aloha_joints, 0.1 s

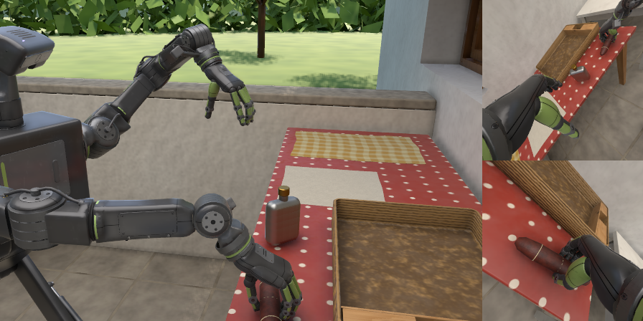R joints 89 -10 -88 31 -100 53 -168, 669 103 20, 2 0 -100, 85 52 2, 35, tips 16 21 124, 21 70 125, 4 71 125, -12 73 121, -28 68 109. L joints 32 116 3 111 114 -78 21, 340 407 276, 0 0 -100, -100 0 0, 96, tips 15 12 123, 21 -106 124, 4 -106 125, -13 -107 122, -28 -104 102. Torso joints 258. Base. Camera 1024 -518 565, -53 78 -33, 82 57 1
[0.555, 2.032, 0.050, 1.939, 1.987, -1.367, 0.358, 1.00, 0.015, 0.012, 0.123, 0.021, -0.106, 0.124, 0.004, -0.106, 0.125, -0.013, -0.107, 0.122, -0.028, -0.104, 0.102, 1.557, -0.173, -1.536, 0.544, -1.744, 0.926, -2.929, 0.36, 0.016, 0.021, 0.124, 0.021, 0.070, 0.125, 0.004, 0.071, 0.125, -0.012, 0.073, 0.121, -0.028, 0.068, 0.109, 0.258, 0.000, 0.000, 0.000]

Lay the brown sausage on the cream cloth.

[0.556, 2.032, 0.050, 1.940, 1.987, -1.368, 0.359, 1.00, 0.015, 0.012, 0.123, 0.021, -0.106, 0.124, 0.004, -0.106, 0.125, -0.013, -0.107, 0.122, -0.028, -0.104, 0.102, 1.581, -0.160, -1.532, 0.570, -1.739, 0.948, -2.915, 0.21, 0.016, 0.037, 0.121, 0.021, 0.061, 0.123, 0.004, 0.065, 0.124, -0.012, 0.072, 0.121, -0.027, 0.067, 0.109, 0.258, 0.000, 0.000, 0.000]
